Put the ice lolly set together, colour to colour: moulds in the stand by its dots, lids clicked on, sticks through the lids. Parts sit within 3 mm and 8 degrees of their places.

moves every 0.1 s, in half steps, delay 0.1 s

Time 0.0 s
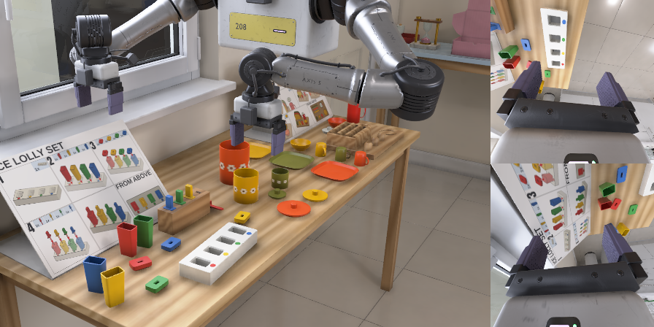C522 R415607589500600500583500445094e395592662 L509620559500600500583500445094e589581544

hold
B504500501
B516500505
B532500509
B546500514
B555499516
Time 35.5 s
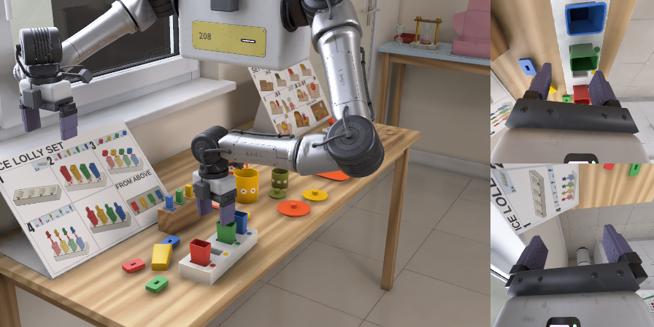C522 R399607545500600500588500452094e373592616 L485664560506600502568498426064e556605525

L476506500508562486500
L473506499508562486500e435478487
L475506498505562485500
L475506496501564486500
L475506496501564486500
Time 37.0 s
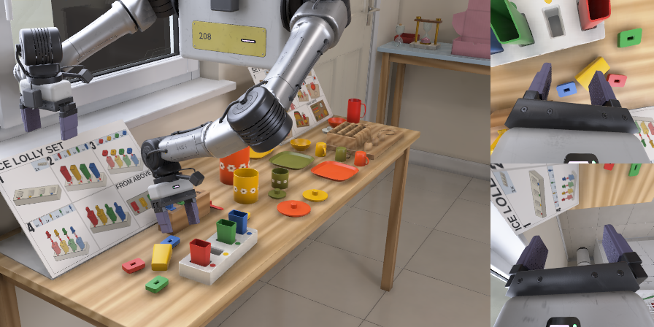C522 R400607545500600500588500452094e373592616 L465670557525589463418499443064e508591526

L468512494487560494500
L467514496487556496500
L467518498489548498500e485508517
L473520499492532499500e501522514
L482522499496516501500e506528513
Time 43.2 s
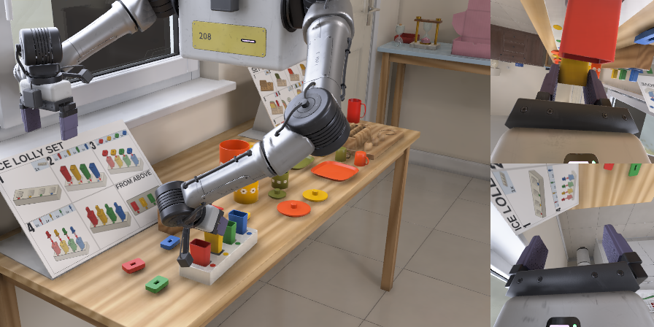C522 R400607545500600500588500452094e373592616 L485663549539562568413500549043e536590516

L500532500
L500522500
hold
L500504500
hold
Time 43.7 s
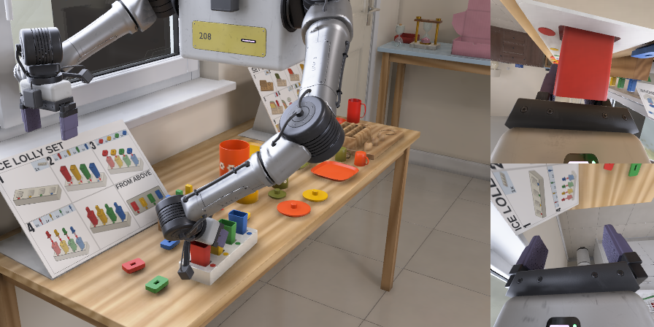C522 R400607545500600500588500452094e373592616 L485670549538561569413499549043e534594519

hold
L500500500500500500524
L500498498
hold
L500498498
hold
L500494500
L500478500e504482489
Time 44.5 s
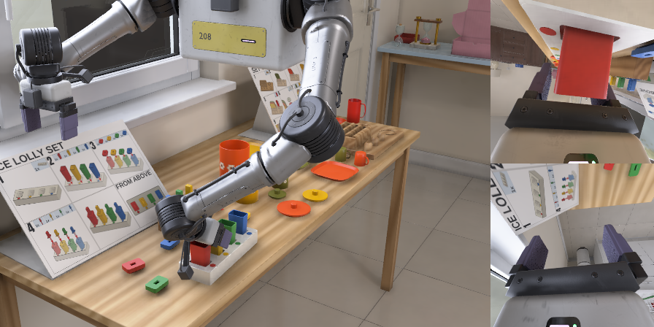C522 R400607545500600500588500452094e373592616 L485670549538561569413499549067e534594519

L496458501498498500500e509472482
L478448504494490503500e509468482
L455450510489482506500
L423478514477466510500
L401510512468454512500
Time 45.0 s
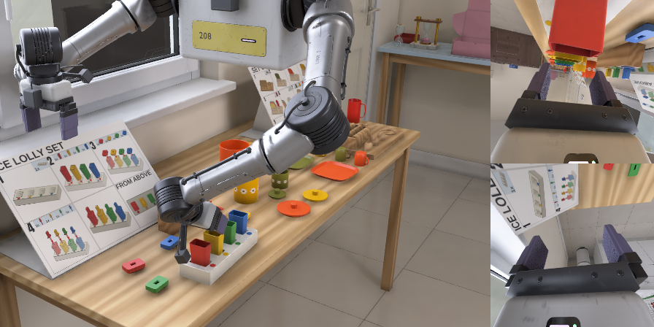C522 R400607545500600500588500452094e373592616 L481660550532565569410499543067e536588515

L395526505461448509500e464498504
L397532494461446507500e456494506
L408532484460446503500
L418532476459446499500
L430530472459444495500
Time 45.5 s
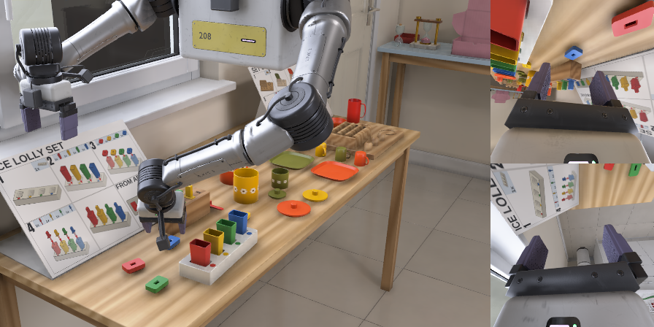C522 R400607545500600500588500452094e373592616 L458665550503584553400500505067e527587516

L440528470460444493500
L454526468461446489500
L466526470463448484500e440486519
L478526478467452484500
L483526485473460485500
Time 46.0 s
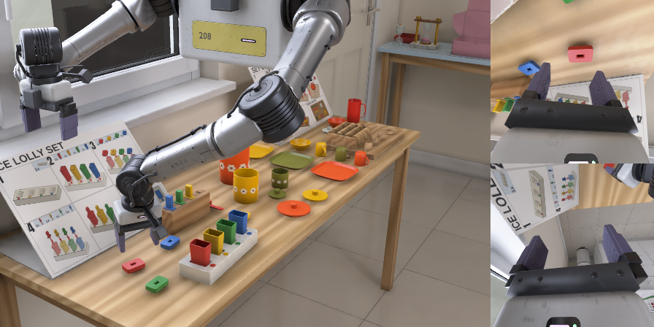C522 R400607545500600500588500452094e373592616 L441673542493599515412501453067e513584520

L491530494484472489500
L496530501491486494500
L498522502495494497500
L500514500
L500508498
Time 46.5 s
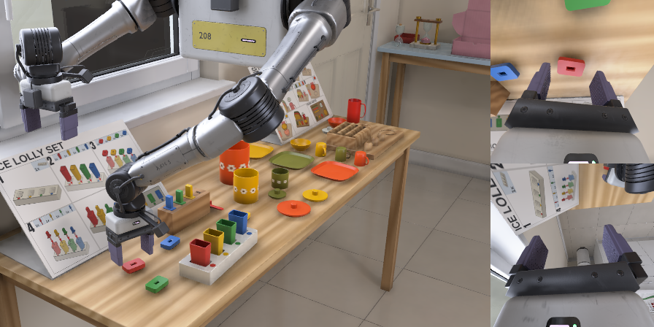C522 R400607545500600500588500452094e373592616 L439679541499600500424500435067e505587526

hold
hold
hold
hold
L500510502500500500491
L503520506
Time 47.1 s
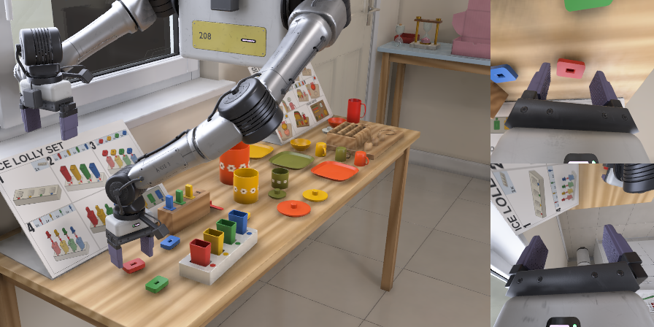C522 R400607545500600500588500452094e373592616 L439681541500600500424500435067e505588526

L503526506
L502524502
L500518500
L500512498
L500508500
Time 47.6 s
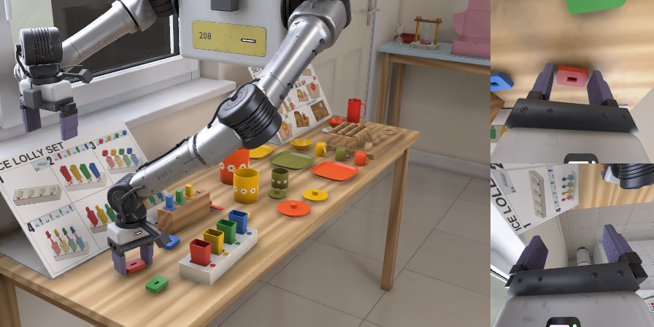C522 R400607545500600500588500452094e373592616 L439686541500600500424500435058e504591529

hold
hold
hold
L500500500500500500476
hold
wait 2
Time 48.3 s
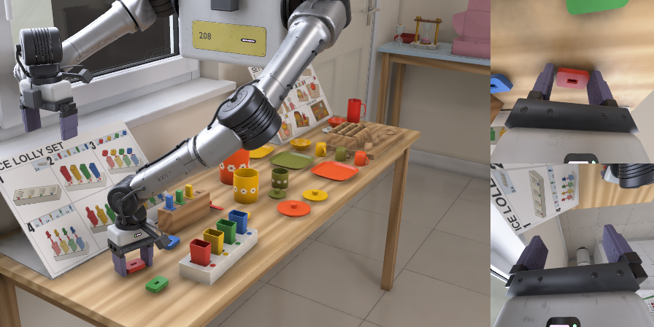C522 R400607545500600500588500452094e373592616 L439687541500600500424500435058e504592529

hold
hold
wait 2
L500480498500502500500
L502458498500508500500e504468477
L509436496500524500500e510448464
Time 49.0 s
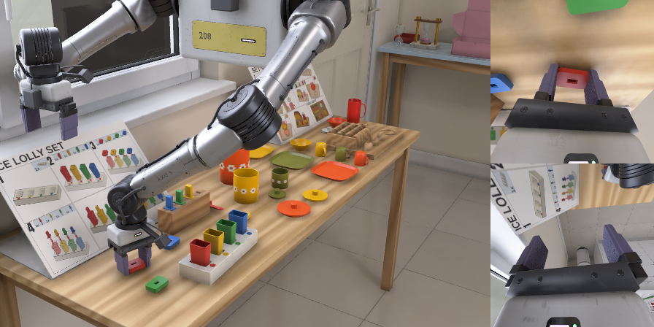C522 R400607545500600500588500452094e373592616 L439686541500600500424500435046e504591529

L520426496500542500500e518438456
L532428496500554500500e527440457
L542440494500558498500e533444459
L553454492502560498500e538450463
L562464493502560498500e543454466
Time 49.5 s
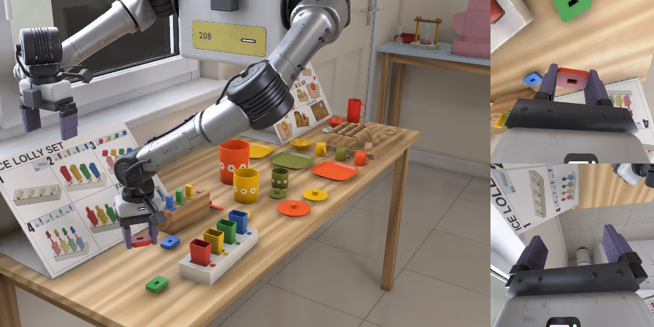C522 R400607545500600500588500452094e373592616 L445669540499600499406499467046e510577518

L568474492500560500500e547460469
L570484491500560500500e548464473
L572490491500560500500e551472477
L572492491500558498500e562492481
L568494492500550498500e566496482
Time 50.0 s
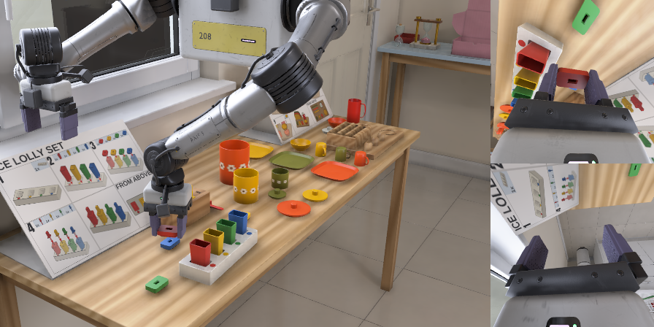C522 R400607545500600500588500452094e373592616 L463662538499600500402499521046e522567510

L564498493502538500500e567502486
L550500495500522500500e560514493
L536504496500510500500
L518508499
L508510499
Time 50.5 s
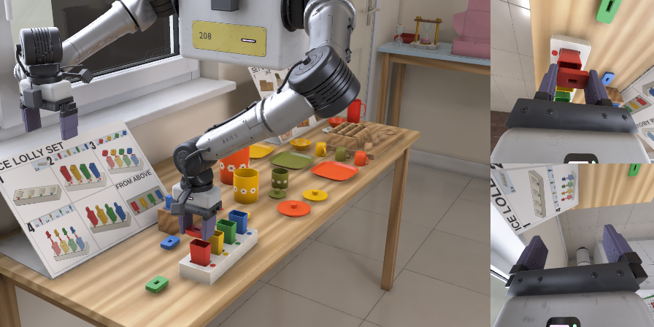C522 R400607545500600500588500452094e373592616 L477662536500600500413500549046e537568508

hold
hold
L498500500
hold
hold
hold
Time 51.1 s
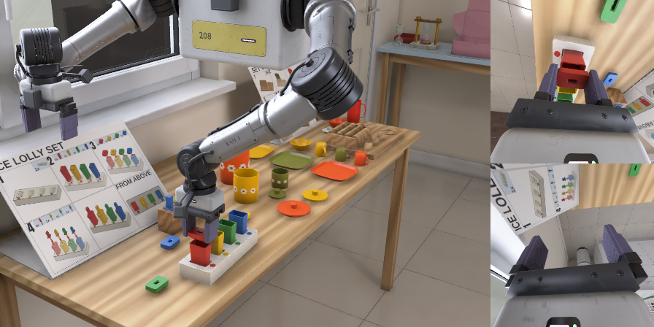C522 R400607545500600500588500452094e373592616 L478663536500600500413500549046e538569508

hold
L500512500
L500522500500502498500
L500526500
L498522500
L500518500
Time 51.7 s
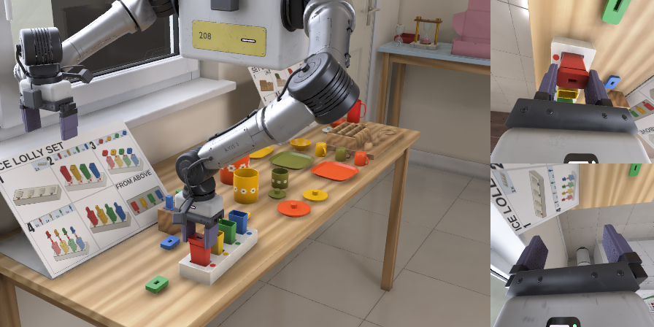C522 R399607545500600500588500452094e373592616 L478667536500600500413500550046e537571508

L502514500
L500508500
L500502500
hold
hold
